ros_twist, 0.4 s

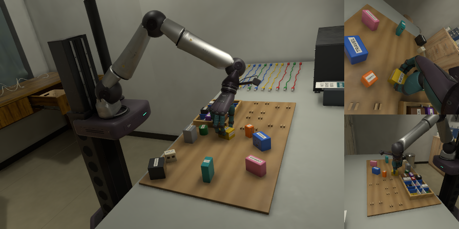R 557 56 823, 1 0 -100, -29 -96 0, 35, tips 17 23 125, 22 73 126, 4 73 126, -10 40 66, -21 39 60. Base. Camera 861 -785 1300, -49 77 -40, 87 47 -17

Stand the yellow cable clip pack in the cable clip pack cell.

twist: {linear: {x: 0.001, y: 0.000, z: 0.012}, angular: {x: 0.00, y: 0.00, z: 0.00}}
gripper: {position: 0.020}
thumb: {thumb_x: 0.000, thumb_y: 0.000, thumb_z: 0.000}
index: {index_x: 0.000, index_y: 0.000, index_z: 0.000}
middle: {middle_x: 0.000, middle_y: 0.000, middle_z: 0.000}
ring: {ring_x: 0.000, ring_y: 0.000, ring_z: 0.000}
little: {little_x: 0.000, little_y: 0.000, little_z: 0.000}
cmd_vel: {linear: {x: 0.000, y: 0.000}, angular: {z: 0.000}}
